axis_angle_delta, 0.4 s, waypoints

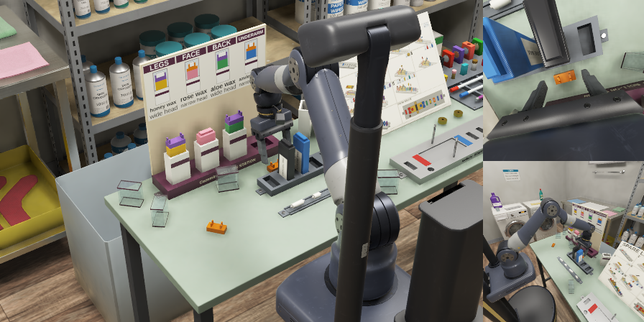R 562 -139 51, -23 0 -97, 0 100 0, 70. Base. Camera -764 875 1245, 67 -45 -59, -57 -82 -2

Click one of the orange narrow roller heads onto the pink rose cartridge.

position: 0.1 -0.1 -1.9; rotation: 0.04 -0.03 1.00 0.1
base: 0.0 0.0 0.0
